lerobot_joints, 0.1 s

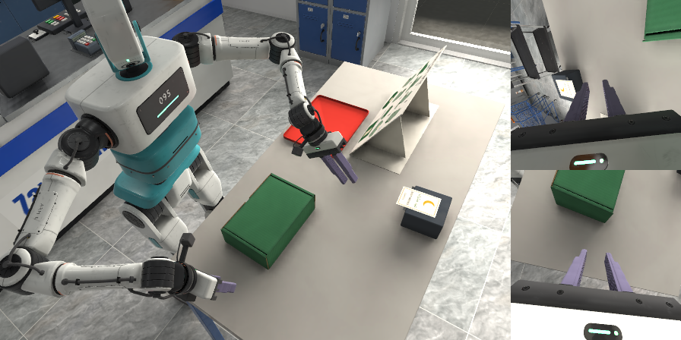R joints 57 73 -60 103 99 -71 -67, 462 -304 920, 16 41 -90, 99 -1 17, 40. L joints 79 38 -92 94 46 -62 -28, 637 164 908, 62 -4 -79, -78 9 -62, 30. Torso joints 381. Base. Camera 814 -559 1818, -39 53 -75, 88 47 -12
{"right_j1.pos": 57.0, "right_j2.pos": 72.6, "right_j3.pos": -60.2, "right_j4.pos": 102.6, "right_j5.pos": 98.6, "right_j6.pos": -70.9, "right_j7.pos": -67.2, "right_grip.pos": 31, "left_j1.pos": 78.8, "left_j2.pos": 37.6, "left_j3.pos": -91.7, "left_j4.pos": 94.4, "left_j5.pos": 46.1, "left_j6.pos": -62.2, "left_j7.pos": -27.5, "left_grip.pos": 23, "t1.pos": 381.4, "forward.pos": 0.0, "left.pos": 0.0, "turn_left.pos": 0.0}

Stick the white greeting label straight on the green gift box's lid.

{"right_j1.pos": 56.8, "right_j2.pos": 72.8, "right_j3.pos": -60.0, "right_j4.pos": 102.5, "right_j5.pos": 99.1, "right_j6.pos": -70.6, "right_j7.pos": -68.2, "right_grip.pos": 31, "left_j1.pos": 74.6, "left_j2.pos": 37.9, "left_j3.pos": -90.9, "left_j4.pos": 89.7, "left_j5.pos": 31.4, "left_j6.pos": -52.9, "left_j7.pos": -21.9, "left_grip.pos": 23, "t1.pos": 381.4, "forward.pos": 0.2, "left.pos": 0.0, "turn_left.pos": 0.0}
